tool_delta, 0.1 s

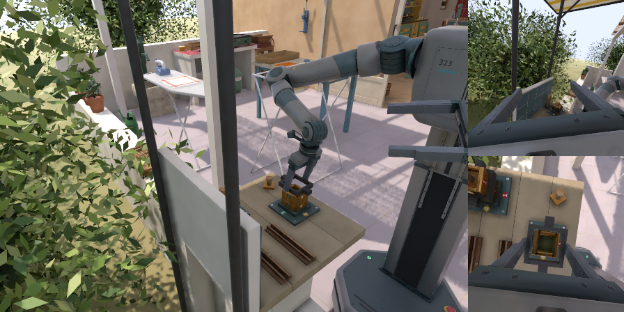R 226 670 960, -15 97 19, 81 1 59, 97. L 334 260 566, -92 12 38, 33 -30 89, 128. Camera 1583, -2 49 87, 100 4 0

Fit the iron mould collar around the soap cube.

R497501513499500500490 L500500500500500500500
